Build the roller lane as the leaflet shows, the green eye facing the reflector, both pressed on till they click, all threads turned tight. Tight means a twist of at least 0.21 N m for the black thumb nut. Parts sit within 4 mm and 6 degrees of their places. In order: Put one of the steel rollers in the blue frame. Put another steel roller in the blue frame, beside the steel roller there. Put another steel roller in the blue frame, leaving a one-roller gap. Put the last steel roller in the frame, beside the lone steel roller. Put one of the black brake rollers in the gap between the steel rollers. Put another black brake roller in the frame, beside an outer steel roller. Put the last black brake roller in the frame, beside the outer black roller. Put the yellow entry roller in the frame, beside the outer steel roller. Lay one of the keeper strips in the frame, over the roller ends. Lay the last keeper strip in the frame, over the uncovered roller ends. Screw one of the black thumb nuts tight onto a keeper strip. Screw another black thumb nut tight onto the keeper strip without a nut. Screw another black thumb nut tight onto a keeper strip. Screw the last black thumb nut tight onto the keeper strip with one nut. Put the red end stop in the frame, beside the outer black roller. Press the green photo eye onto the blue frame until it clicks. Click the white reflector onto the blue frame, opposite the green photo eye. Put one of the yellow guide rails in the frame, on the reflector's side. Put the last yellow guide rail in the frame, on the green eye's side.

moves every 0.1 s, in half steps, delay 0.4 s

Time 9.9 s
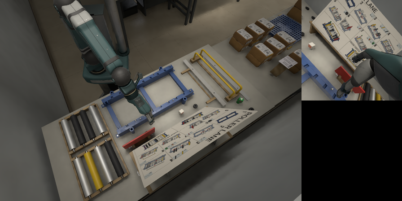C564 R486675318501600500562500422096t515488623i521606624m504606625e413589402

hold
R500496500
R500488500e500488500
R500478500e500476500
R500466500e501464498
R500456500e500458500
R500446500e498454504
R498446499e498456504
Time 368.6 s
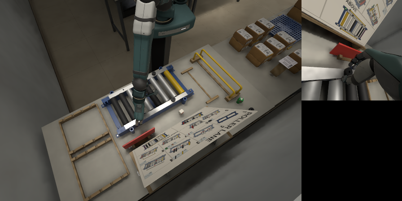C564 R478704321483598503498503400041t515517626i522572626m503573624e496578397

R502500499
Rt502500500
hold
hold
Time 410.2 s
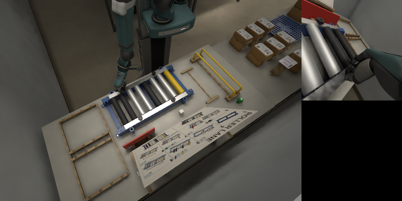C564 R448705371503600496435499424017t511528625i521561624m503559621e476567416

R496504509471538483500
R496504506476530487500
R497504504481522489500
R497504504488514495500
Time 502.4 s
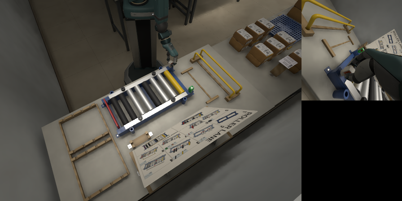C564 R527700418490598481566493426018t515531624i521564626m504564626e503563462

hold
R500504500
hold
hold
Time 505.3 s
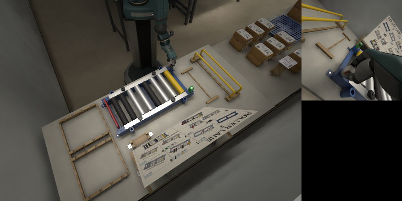C564 R527701418499600491551493414016t515532624i520562625m504563625e502564460

Rt505536483
hold
hold
hold
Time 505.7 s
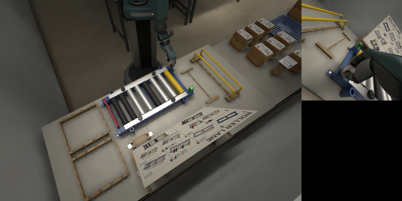C564 R527701418499600491551493414016t516532624i521563626m505563625e502564460

R503506500
R503510500
R503516500
R501520499
R501526499
R503530500
R503532500
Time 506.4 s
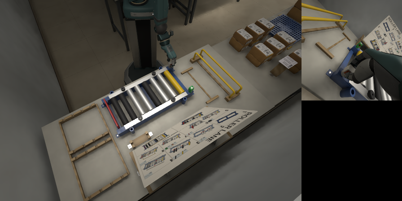C564 R527701418499600491551493414016t516532624i521563625m505563625e503564460

R501534499
hold
hold
hold
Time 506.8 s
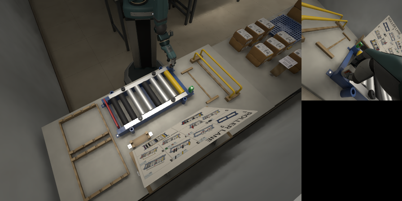C564 R527702418500600490551492414015t516532624i521562625m505563625e503565459

R501516499
R501508499
R501502499
R501498499
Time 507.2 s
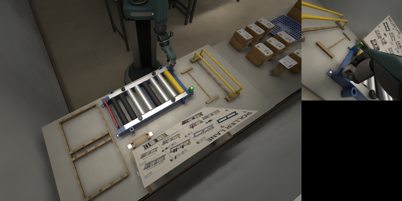C564 R527703418500600490551492414015t516532624i521562625m505563625e503566458

hold
hold
Rt501513497i500499500m499500500
Rt500507499i500496499m500498500
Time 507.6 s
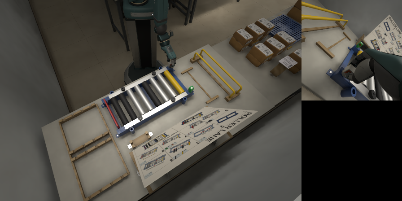C564 R527702418499600491551493414016t516532624i521563625m505563625e503565459

R501498499t500512497i499493498m500496499
R503496497t501514496i499491497m500495498
Rt501515495
R501496499
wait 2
Rt501508498i500496499m500498499
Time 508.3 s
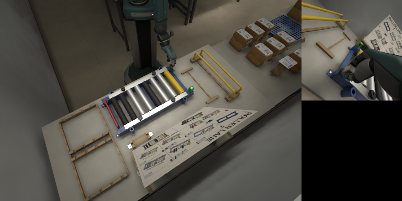C564 R527702418499600491551493414017t515531625i521563625m504563625e503565460

Rt500501500i500501500m500500501
Rt500498500i500502500m500502500
Rt500497500i500504500m500504500
Rt500490499i500510500m500510499
Rt500490499i500508500m500508500
Rt500494499
Rt500499500
hold
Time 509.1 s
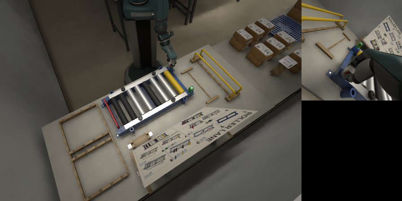C564 R528701418499600491551493414025t515527625i521566625m504566626e503564460

hold
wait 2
R500472500t500503500i500498500m500499500
R504446499501502499500t500508499i500496499m500497499
R524440491513512491500t500503500i500499500m500499500
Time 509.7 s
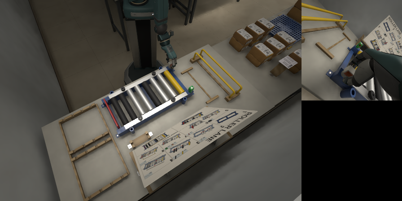C564 R528702418499600491551493414038t515520625i521573625m504573626e503564460

R548452481526526484500t500506499i500496500m500497500
R566470472536536480500t500501500i501500500m500499500
R576486468539542480500t500505499i500497499m500498499
R579496468540546482500t500498500i500501500m500499500
